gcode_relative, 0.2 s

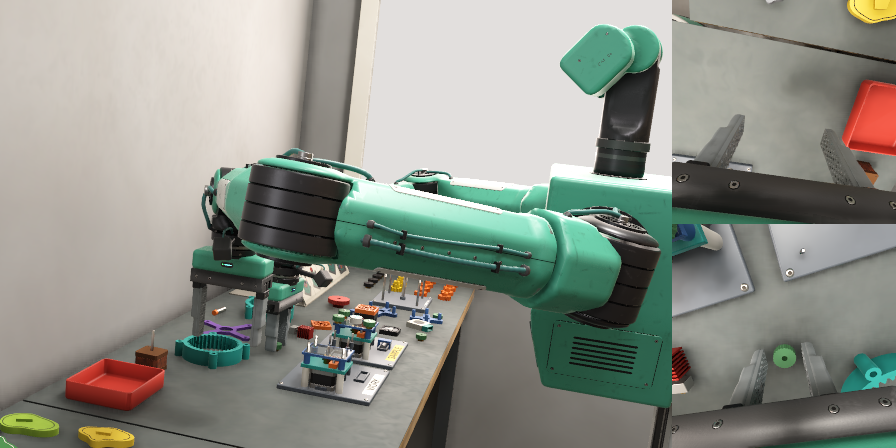R 608 -188 14, 0 0 -100, 11 99 0, 36. L 578 161 128, 0 0 -100, 100 0 0, 80. Base. Camera 156 1282 493, 23 -96 -15, -96 -25 10

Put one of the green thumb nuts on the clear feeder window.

T1 G91 G1 X-0.2 Y0.3 Z0.4 A0.0 B0.1 C0.5 S17.4
T2 G91 G1 X-0.1 Y0.3 Z0.0
